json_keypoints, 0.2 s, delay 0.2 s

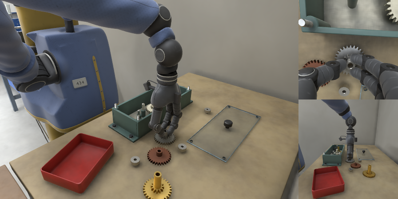R 666 -50 859, 0 -1 -100, 0 100 -1, 5, tips 0 -14 176, 15 13 177, -15 15 178. Base. Camera 1000 -501 1283, -58 65 -48, 74 67 0
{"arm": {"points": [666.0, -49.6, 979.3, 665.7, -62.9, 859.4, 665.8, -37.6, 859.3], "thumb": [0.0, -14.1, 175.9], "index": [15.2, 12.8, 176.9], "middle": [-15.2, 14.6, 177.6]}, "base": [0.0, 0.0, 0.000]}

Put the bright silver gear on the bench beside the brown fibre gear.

{"arm": {"points": [666.7, -49.3, 979.7, 666.3, -67.4, 859.8, 666.4, -33.4, 859.5], "thumb": [0.0, -18.7, 176.0], "index": [15.2, 16.5, 177.0], "middle": [-15.2, 18.5, 177.8]}, "base": [0.1, 0.0, 0.000]}
